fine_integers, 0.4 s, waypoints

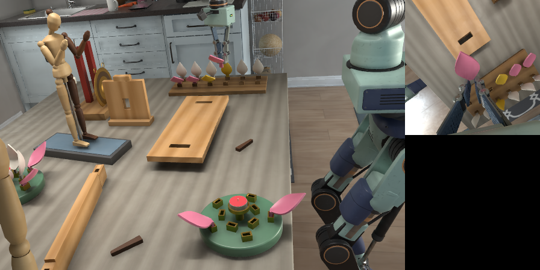R 497 -254 172, 1 -1 -100, 92 -38 1, 13. Base. Camera 297 1102 564, 20 -87 -46, -98 -17 -10
49748,-25390,17190,26019,17344,74,1290,0,0,0

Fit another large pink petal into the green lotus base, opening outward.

48245,-11314,17136,28943,12222,246,707,-1,-4,0
